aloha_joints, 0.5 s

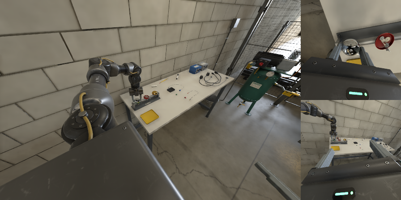R joints 88 54 -94 144 0 -18 -117, 414 -43 407, 31 95 -7, 88 -26 40, 110. L joints 94 78 -113 75 -72 5 -25, 392 680 84, 0 0 -100, 92 -39 0, 54. Torso joints 780. Camera 99 69 665, 44 61 -66, 81 -58 0
[1.637, 1.367, -1.974, 1.315, -1.248, 0.092, -0.441, 0.49, 1.542, 0.949, -1.637, 2.509, -0.007, -0.313, -2.048, 1.00, 0.780]

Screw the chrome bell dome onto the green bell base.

[1.663, 1.371, -2.007, 1.327, -1.235, 0.096, -1.615, 0.44, 1.543, 0.949, -1.637, 2.509, -0.008, -0.312, -2.046, 1.00, 0.780]
